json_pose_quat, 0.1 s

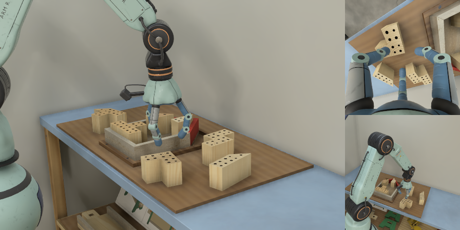R 388 -111 117, 4 1 -100, 76 65 3, 62, tips 0 -39 147, 33 20 147, -34 20 147. Base. Camera -122 -1272 576, 40 87 -31, 90 -43 -4
{"arm": {"position": [0.388, -0.111, 0.117], "rotation": [0.015, 0.418, 0.908, 0.012], "gripper": 0.062, "thumb": [0.000, -0.039, 0.147], "index": [0.033, 0.020, 0.147], "middle": [-0.034, 0.020, 0.147]}, "base": [0.000, 0.000, 0.000]}

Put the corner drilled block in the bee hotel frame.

{"arm": {"position": [0.377, -0.126, 0.104], "rotation": [0.000, 0.416, 0.909, 0.003], "index": [0.034, 0.020, 0.147]}}
